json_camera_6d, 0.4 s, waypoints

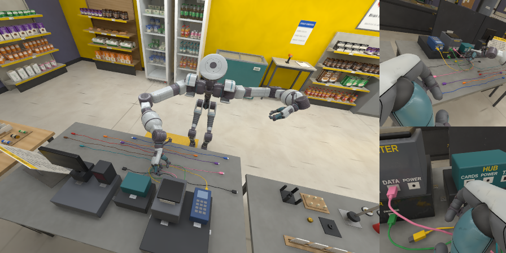R -177 315 1032, 41 85 35, -55 53 -65, 27, tips 24 25 133, 25 91 135, 9 55 93. L 641 -86 1175, -73 20 65, 45 -58 68, 10, tips 24 -36 133, 26 -80 135, 9 -55 93. Base. Camera 1013, 9 -74 -67
{"right": {"position": [-0.177, 0.315, 1.032], "rotation": [0.733, -0.073, -0.676, -0.546, 0.529, -0.649], "gripper": 0.027, "thumb": [0.024, 0.025, 0.133], "index": [0.025, 0.091, 0.135], "middle": [0.009, 0.055, 0.093]}, "left": {"position": [0.641, -0.086, 1.175], "rotation": [-0.514, -0.791, -0.332, 0.446, -0.578, 0.684], "gripper": 0.010, "thumb": [0.024, -0.036, 0.133], "index": [0.026, -0.080, 0.135], "middle": [0.009, -0.055, 0.093]}, "base": [0.000, 0.000, 0.000]}

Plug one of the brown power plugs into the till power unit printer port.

{"right": {"position": [-0.161, 0.337, 1.066], "rotation": [0.735, -0.082, -0.673, -0.540, 0.530, -0.654], "gripper": 0.027, "thumb": [0.024, 0.025, 0.134], "index": [0.025, 0.091, 0.135], "middle": [0.009, 0.055, 0.093]}, "left": {"position": [0.641, -0.086, 1.175], "rotation": [-0.513, -0.788, -0.342, 0.440, -0.583, 0.683], "gripper": 0.011, "thumb": [0.024, -0.036, 0.133], "index": [0.026, -0.080, 0.135], "middle": [0.009, -0.055, 0.092]}, "base": [0.000, 0.000, 0.000]}
